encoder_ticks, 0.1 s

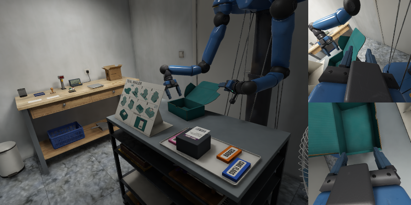R joints 16 17 83 31 -110 -100, 508 -223 104, -6 53 -85, 100 6 -3, 82. L joints 8 -17 108 79 -107 -130, 289 32 182, -17 -97 -19, -76 25 -60, 41. Torso joints 830. Base. Camera 1144 865 500, -37 -87 -33, -90 42 -9
2228,2236,2995,2406,799,905,82,2134,1856,3276,2945,827,569,41,830,0,0,2048

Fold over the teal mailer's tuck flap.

2228,2236,2995,2406,799,905,82,2089,1836,3291,2945,865,519,41,830,0,0,2048
